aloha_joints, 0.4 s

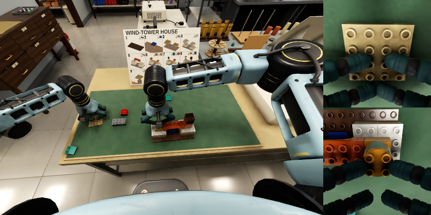R joints 99 20 -103 108 94 -78 -5, 382 -7 89, 1 -1 -100, -4 100 -1, 20, tips 19 -17 109, 19 19 109, -19 12 107, -19 -12 107. L joints 72 63 -87 101 79 -79 -41, 467 305 7, 0 0 -100, -18 98 0, 12, tips 19 15 108, 19 -14 108, -19 -7 108, -19 6 108. Torso joints 647. Base. Head -4 54. Camera 126 -4 538, 58 -4 -81, -7 -100 0
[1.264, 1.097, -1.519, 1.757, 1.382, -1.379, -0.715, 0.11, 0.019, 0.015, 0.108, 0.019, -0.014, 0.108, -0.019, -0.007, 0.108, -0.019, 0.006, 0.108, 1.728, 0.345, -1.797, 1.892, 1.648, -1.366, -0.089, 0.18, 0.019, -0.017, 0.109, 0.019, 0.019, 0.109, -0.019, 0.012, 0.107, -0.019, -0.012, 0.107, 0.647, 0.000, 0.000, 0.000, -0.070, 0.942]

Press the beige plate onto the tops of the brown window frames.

[1.266, 1.099, -1.518, 1.761, 1.382, -1.380, -0.712, 0.00, 0.019, 0.009, 0.106, 0.019, -0.005, 0.103, -0.019, 0.000, 0.103, -0.019, 0.000, 0.104, 1.752, 0.363, -1.768, 1.892, 1.679, -1.397, -0.105, 0.26, 0.019, -0.023, 0.109, 0.019, 0.024, 0.109, -0.019, 0.020, 0.108, -0.019, -0.020, 0.108, 0.647, 0.000, 0.000, 0.000, -0.069, 0.942]
